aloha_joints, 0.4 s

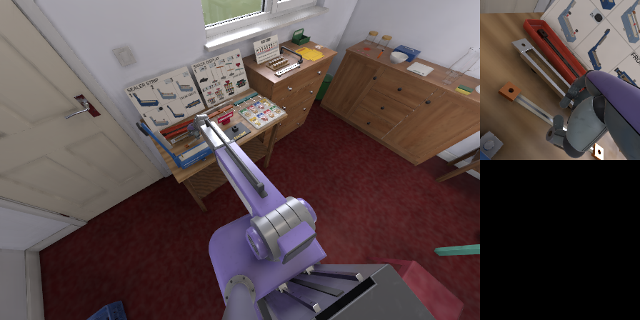R joints -4 78 177 16 -44 -26, 788 106 25, 0 0 -100, 92 38 0, 1, tips 18 33 104, 19 63 104, 6 36 87, -8 32 79, -18 32 70. Torso joints 664. Base. Camera 20 141 831, 49 -23 -84, -43 -90 0
[-0.077, 1.360, 0.177, 0.273, -0.759, -0.459, 0.01, 0.018, 0.033, 0.104, 0.019, 0.063, 0.104, 0.006, 0.036, 0.087, -0.008, 0.032, 0.079, -0.018, 0.032, 0.070, 0.664, 0.000, 0.000, 0.000]

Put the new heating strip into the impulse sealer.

[-0.076, 1.336, 0.180, 0.281, -0.736, -0.470, 0.02, 0.018, 0.034, 0.103, 0.018, 0.062, 0.104, 0.006, 0.037, 0.086, -0.008, 0.032, 0.078, -0.017, 0.032, 0.070, 0.664, 0.000, 0.000, 0.000]
